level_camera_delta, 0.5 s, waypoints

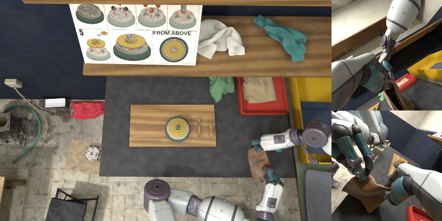R 439 1076 109, 0 100 -7, -100 0 5, 0, tips 22 51 151, 30 69 154, 6 68 152. L 443 1041 6, 15 63 76, -12 78 -62, 0, tips 22 -47 154, 30 -64 155, 6 -60 154. Base. Camera 1209, 0 97 26, 100 0 0

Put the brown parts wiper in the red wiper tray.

R583458580507563498500t502515494i499489495m500499499 L517460594496555503500t502476491i499517493m501507496 B500500500
